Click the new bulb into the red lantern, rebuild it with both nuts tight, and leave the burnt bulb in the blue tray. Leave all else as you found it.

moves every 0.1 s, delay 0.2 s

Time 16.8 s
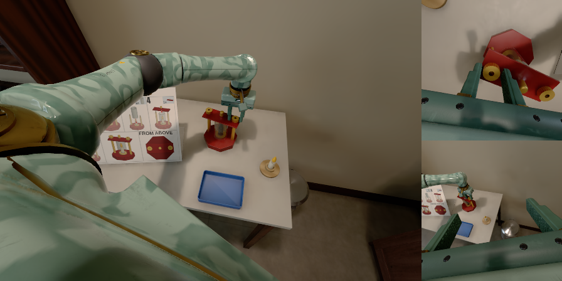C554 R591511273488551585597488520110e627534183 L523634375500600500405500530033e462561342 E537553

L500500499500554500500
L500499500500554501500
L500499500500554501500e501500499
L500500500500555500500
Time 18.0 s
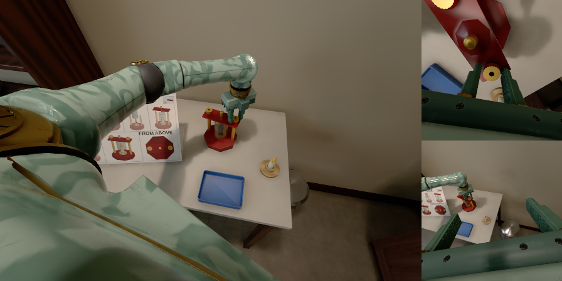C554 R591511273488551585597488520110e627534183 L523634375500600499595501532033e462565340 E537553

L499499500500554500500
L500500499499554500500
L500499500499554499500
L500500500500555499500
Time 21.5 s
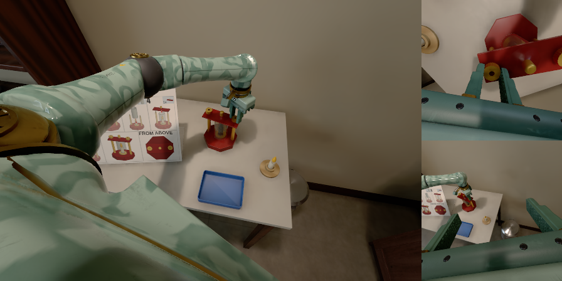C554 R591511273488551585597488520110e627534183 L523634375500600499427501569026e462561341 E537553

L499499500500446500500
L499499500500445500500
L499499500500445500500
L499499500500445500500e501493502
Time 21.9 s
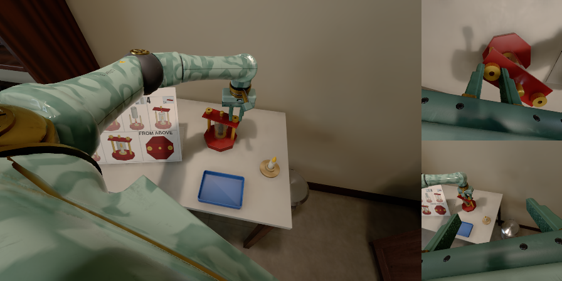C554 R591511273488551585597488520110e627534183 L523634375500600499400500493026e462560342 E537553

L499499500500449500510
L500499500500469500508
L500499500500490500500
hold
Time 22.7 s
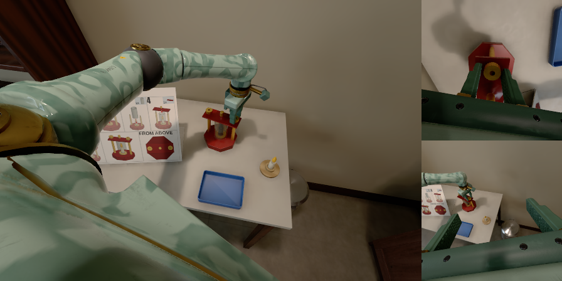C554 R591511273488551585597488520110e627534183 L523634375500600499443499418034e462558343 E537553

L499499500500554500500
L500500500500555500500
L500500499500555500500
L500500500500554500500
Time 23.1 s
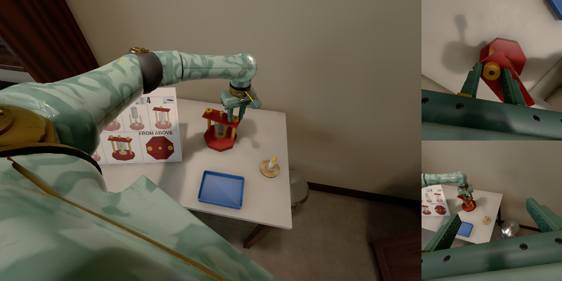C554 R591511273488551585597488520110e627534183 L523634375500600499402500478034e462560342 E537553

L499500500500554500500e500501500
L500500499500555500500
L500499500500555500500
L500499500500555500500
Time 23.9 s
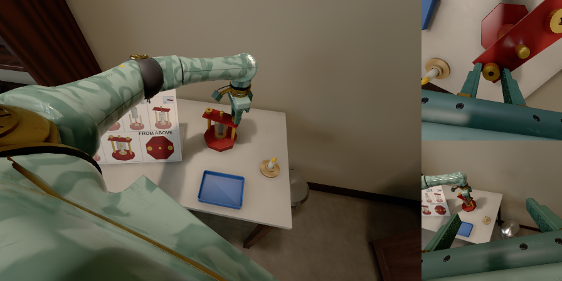C554 R591511273488551585597488520110e627534183 L523634375500600499489501599034e462563341 E537553

L499499500500554500500
L500500500500554500500e501499500
L500500499500554500500
L500499500500555499500
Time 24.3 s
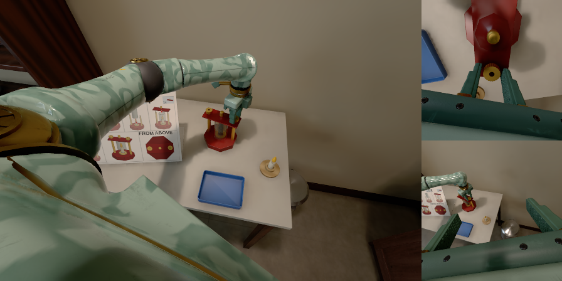C554 R591511273488551585597488520110e627534183 L523633375500600499566501575034e462564340 E537553

L499500500500555499500
L499500500500554500500
L500500500500554500500
L500499500500554500500
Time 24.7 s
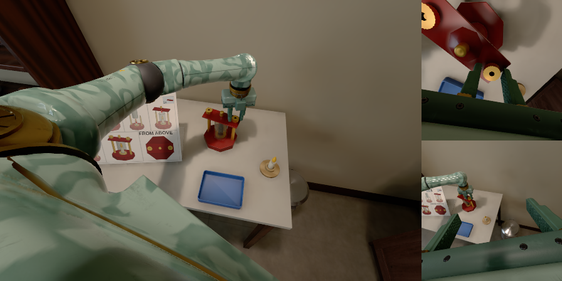C554 R591511273488551585597488520110e627534183 L523634375500600499600500501034e461565340 E537553

L499500499500555500500
L500500499500555499500
L500500500500551499500
L500499500500531500500
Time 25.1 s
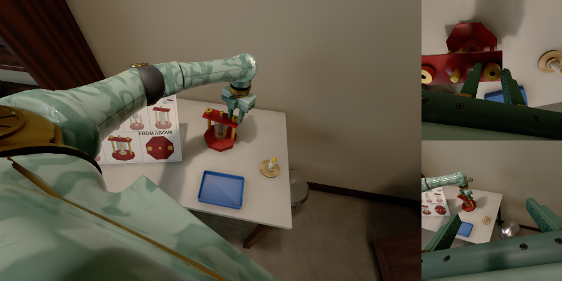C554 R591511273488551585597488520110e627534183 L523634375499600499568500427034e462567339 E537553

hold
hold
L500500500500500500466
hold
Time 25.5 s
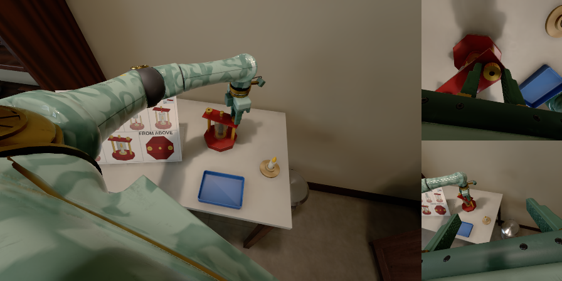C554 R591511273488551585597488520110e627534183 L523634375500600499526499403034e462567339 E537553

hold
hold
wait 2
L499499500500476500500
L499499500500453500500e499495502
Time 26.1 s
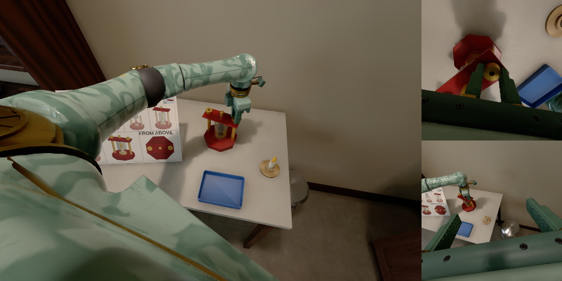C554 R591511273488551585597488520110e627534183 L523634375500600499525499403026e462567339 E537553

L499499500500447500500
L499499500500446500500
L499499500500445500500
L499499500500446501500
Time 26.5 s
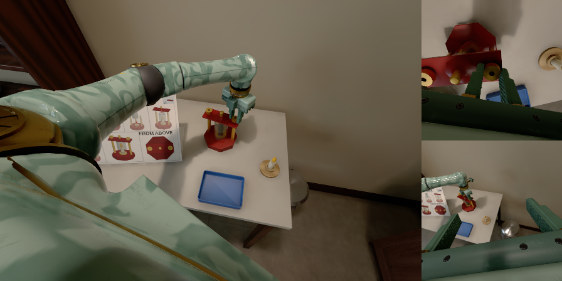C554 R591511273488551586597488520110e627534183 L523634375500600499580499439026e462566340 E537553

L499499500500445501500
L499499500501445500500
L499499500501445501500e500494503
L499499500500446501500
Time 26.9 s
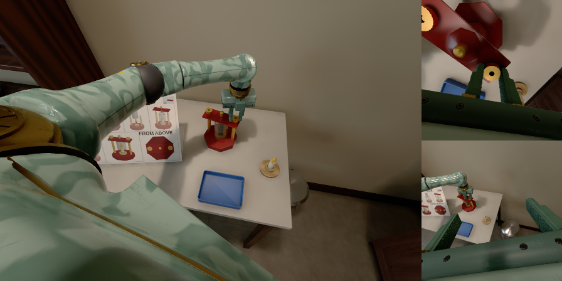C554 R591511273488551585597488520110e627534183 L523634375500600499598500519026e461566340 E537553

L499499500500446500500
L499499500500445501500
L499499500500445501500
L499499500500446500500
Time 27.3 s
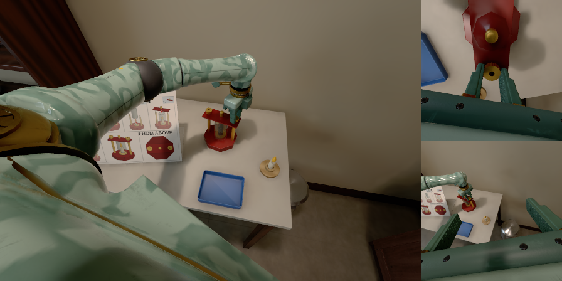C554 R591511273488551585597488520110e627534183 L523634375500600499552500585026e461564341 E537553

L499499500500446500500
L499499500500445500500
L499499500500445500500e501494502
L499499500500445500500
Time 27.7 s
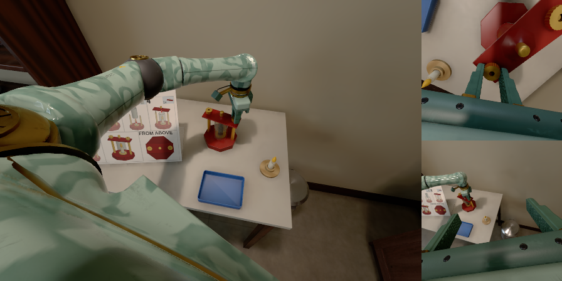C554 R591511273488551585597488520110e627534183 L523633375500600499472501596026e461563341 E537553

L499499500500446500500
L499499500500446500500
L499499500500446500500
L499499500500446500500
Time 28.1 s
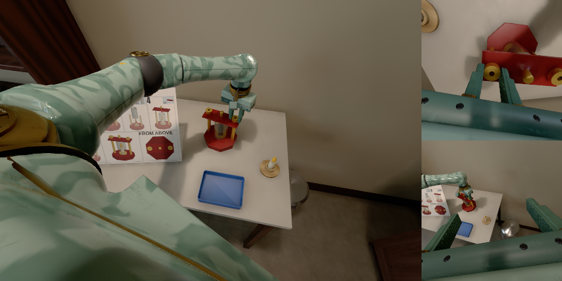C554 R591511273488551585597488520110e627534183 L523634375500600499410500543026e462561342 E537553

L499499500500445500500e500493502
L499499500500445500500
L499499500500445500500
L499499500500449500510
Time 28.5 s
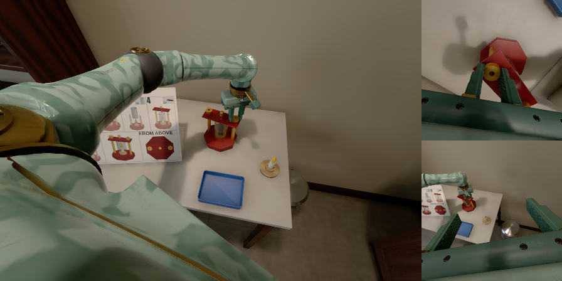C554 R591511273488551586597488520110e627534183 L523634375500600499407500462026e462559342 E537553

L500499500500469500508
L500499500500490500500
hold
L500500499500504500500
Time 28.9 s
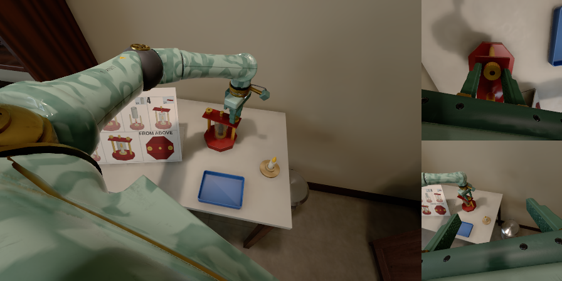C554 R591511273488551585597488520110e627534183 L523633375500600499445499417034e462558343 E537553

L500500499500524500500
L500500499500544500500
L500499500500553500500
L500499500500555500500
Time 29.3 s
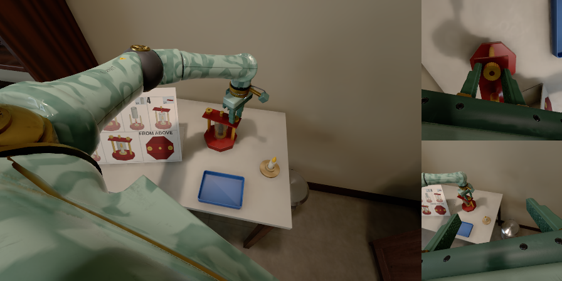C554 R591511273488551585597488520110e627534183 L523634375500600499426499433034e462558342 E537553

L499500499500554500500
L500500499500554500500
L500499500500554500500e500501500
L499500500500555500500
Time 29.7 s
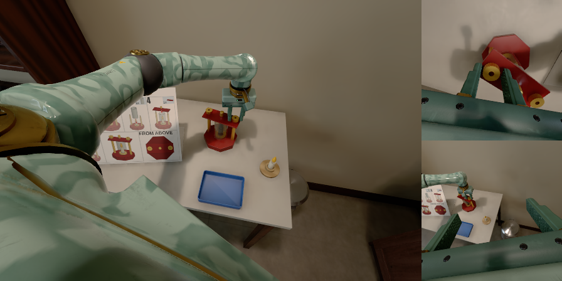C554 R591511273488551585597488520110e627534183 L523633375500600499400500510034e462560342 E537553

L499500500500554500500
L500500500500554500500
L500500500500554500500
L500499499500555500500
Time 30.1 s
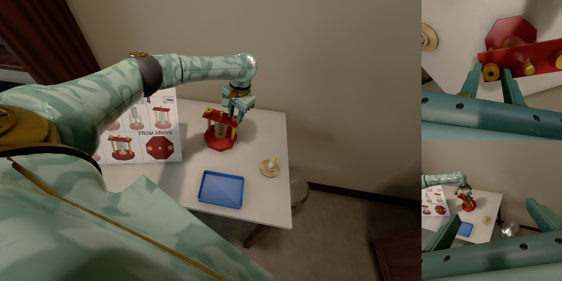C554 R591511273488551585597488520110e627534183 L523633375500600499440501580034e461561341 E537553

L500499499500554500500
L500500500500555500500
L499500500500555500500e501500500
L500499500500554500500
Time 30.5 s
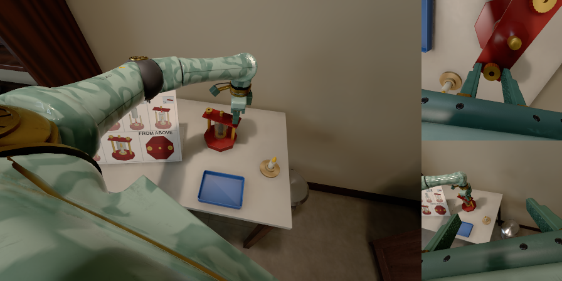C554 R591511273488551585597488520110e627534183 L523633375500600499519501598034e461563341 E537553

L500499500500554500500
L500500499500555500500
L499500500500555499500
L499500500500550500500
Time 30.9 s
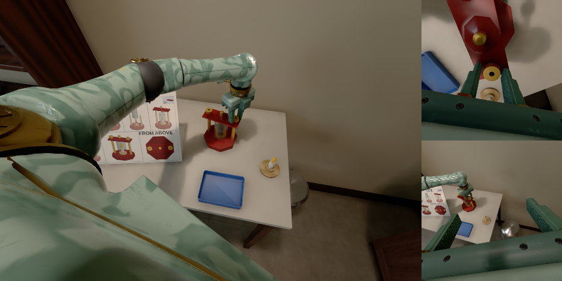C554 R591511273488551585597488520110e627534183 L523633375500600499586501551034e462564340 E537553

L499500500500531500500
hold
hold
L500499500500500500466
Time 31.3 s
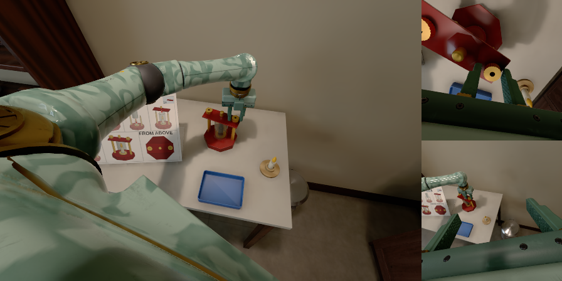C554 R591511273488551585597488520110e627534183 L523633375500600499600500495034e462566340 E537553

hold
hold
hold
L499499500501496500500
L499499500501477500500
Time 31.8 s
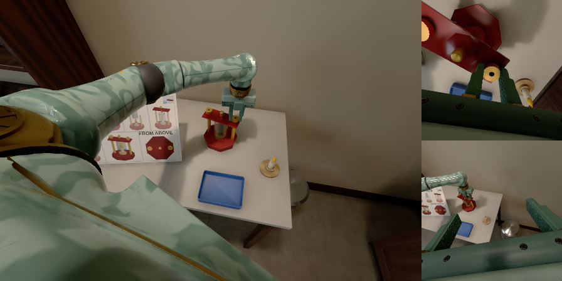C554 R591511273488551585597488520110e627534183 L523633375500600499600500494026e462566340 E537553

L499499500500456500500
L499499500500447500500
L499499500500446500500e499495502
L499499500500446500500
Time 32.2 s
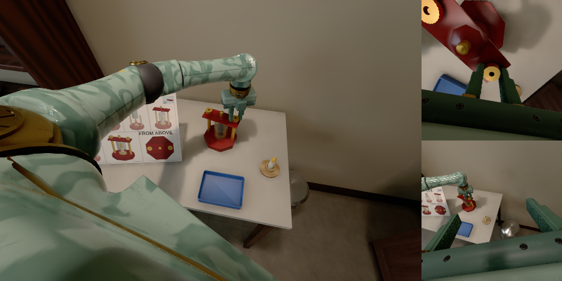C554 R591511273488551585597488520110e627534183 L523633375500600499596500529026e461565340 E537553

L499499500500446500500
L499499500500445500500
L499499500500445501500
L500499500500446501500
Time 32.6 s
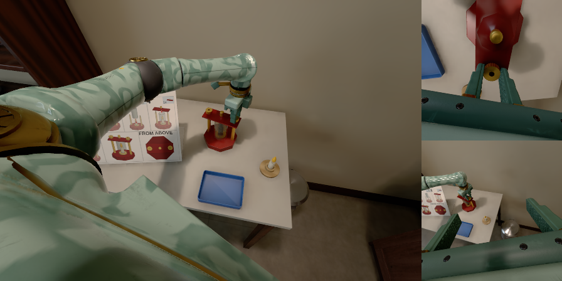C554 R591511273488551585597488520110e627534183 L523633375500600499543501590026e461564341 E537553

L500499500500446500500e501494502
L499499500500446500500
L499499501500446500500
L499499501500445500500
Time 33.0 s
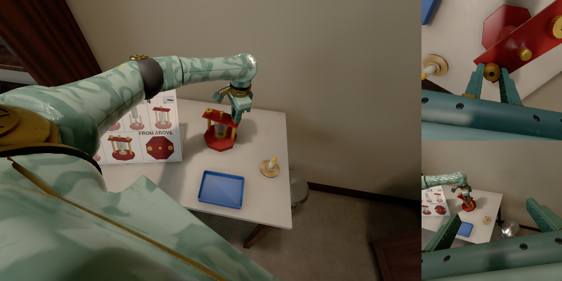C554 R591511273488551586597488520110e627534183 L523633375500600499462501592026e462562341 E537553

L499499501500445500500
L499499501500446500500
L499499501500445501500
L499499500501446501500e501493502
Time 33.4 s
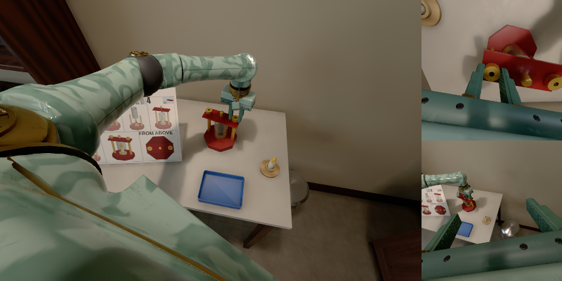C554 R591511273488551586597488520110e627534183 L523633375500600499406501534025e461561342 E537553

L500499501501445500500
L499499501500445500500
L499499501500449500500
L499498501501469500500
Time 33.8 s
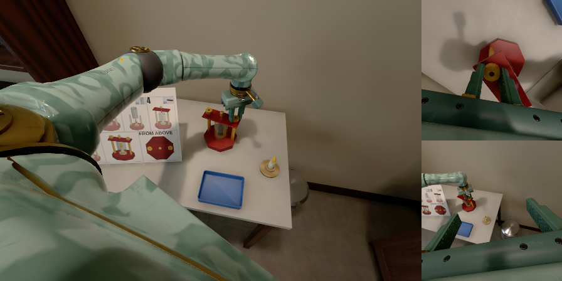C554 R591511273488551586597488520110e627534183 L523633375500600499412499453025e462559342 E537553

L499497500
L499497500
L500498500500500500500
hold
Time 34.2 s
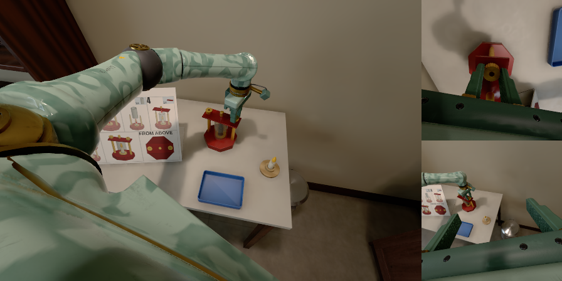C554 R591511273488551585597488520110e627534183 L523633375500600499444499417025e462558343 E537553

hold
L498491499500501500500
L496483496500504500500
L487485487500512500500
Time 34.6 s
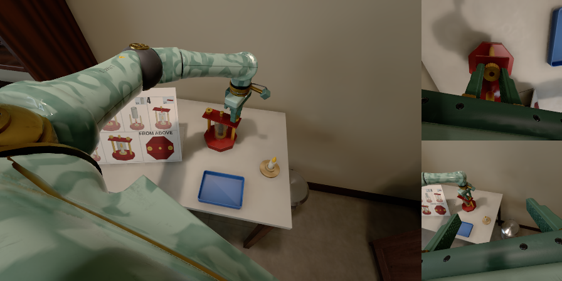C554 R591511273488551585597488520110e627534183 L523632375500600499445499417025e462558343 E537553

L477494477500522500500
L471510471499532501500
L471525469499539501500
L474537472499540500500
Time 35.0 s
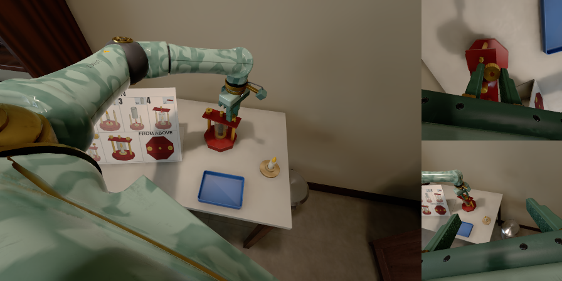C554 R591511273488551585597488520110e627534183 L517627369500600500430500428025e452555344 E537553

L478544477499539500500e483518492
L482546481500537500500e490518492
L484546484500535500500
L486542486500530500500
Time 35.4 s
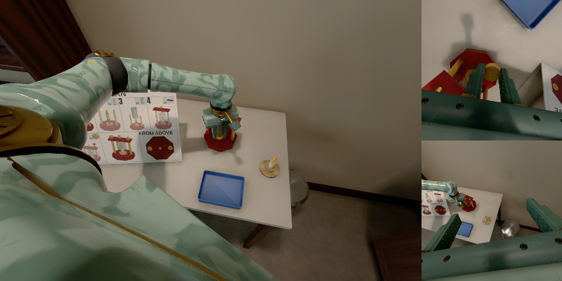C554 R591511273488551585597488520110e627534183 L506642357500600499402500480025e441562341 E537553

L489536488500526500500
L491529491500521500500
L493524493500515500500
L496518496501508500500
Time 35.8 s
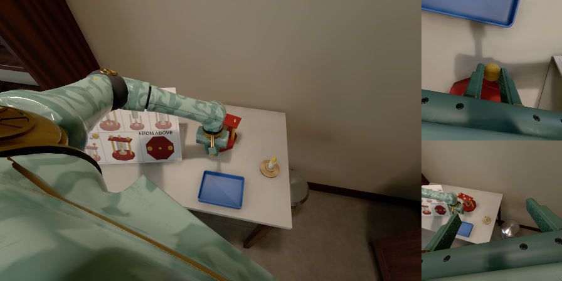C554 R591511273488551585597488520110e627534183 L500661351499600499404500527025e440570337 E537553

L499513499501503499519
L500507499
hold
hold
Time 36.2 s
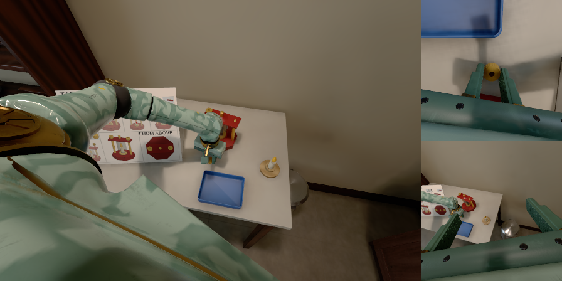C554 R591511273488551585597488520110e627534183 L498670349500600499409500541040e440574335 E537553

hold
hold
L500488501500501500500
L500476501500505500500
L500470503500522500500
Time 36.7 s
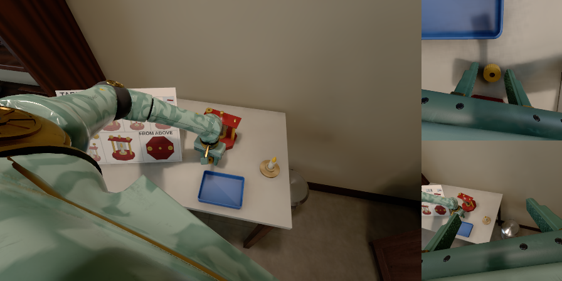C554 R591511273488551585597488520110e627534183 L498670349500600499409500541044e440575335 E537553

L499467506500539501500
L499467507500548501500
L500469507499551500500
L500471508499550500500
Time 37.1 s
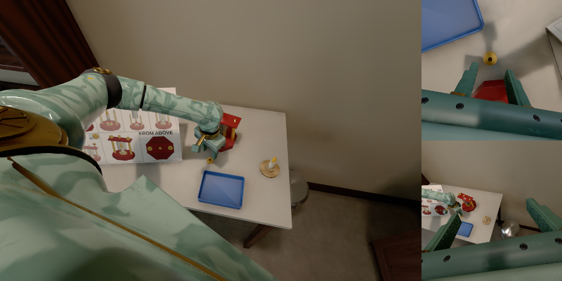C554 R591511273488551586597488520110e627534183 L498656351500600500433500575044e437568338 E537553

L500472509500550501500
L499474510500550501500
L499476511500551500500e498487504
L499478513500551500500
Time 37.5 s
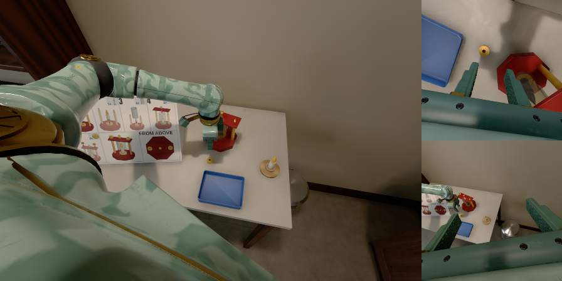C554 R591511273488551586597488520110e627534183 L498643355500600499505501600044e434562339 E537553

L500480515500551500500
L500482517500551500500
L499483518500551500500
L499484519500551500500
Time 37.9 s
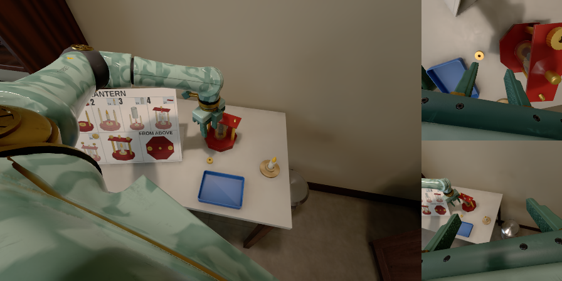C554 R591511273488551585597488520110e627534183 L498634361500600499574500568044e433557341 E537553

L499486521500550500500
L499489523500550500500
L499490524501551500500
L499491525501551500500
